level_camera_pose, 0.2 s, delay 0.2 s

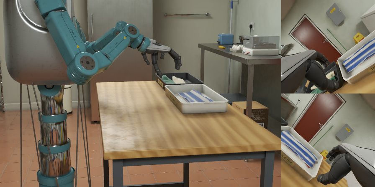R 113 252 1640, 34 94 5, 93 -35 13, 60, tips 15 10 124, 22 84 125, 4 84 125. L 69 251 1973, 34 94 8, -91 35 -25, 60, tips 15 -9 124, 21 -84 125, 4 -84 125. Base. Camera 437, 0 21 98, 100 1 0
R528563660534594505593465513060t500500500i500500500m500500500 L517563743534594508409535475060t500500500i500500500m500500500 B500500500

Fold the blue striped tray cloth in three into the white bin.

R518562657534594505593466513060t500501500 L507561744533594510410534472060
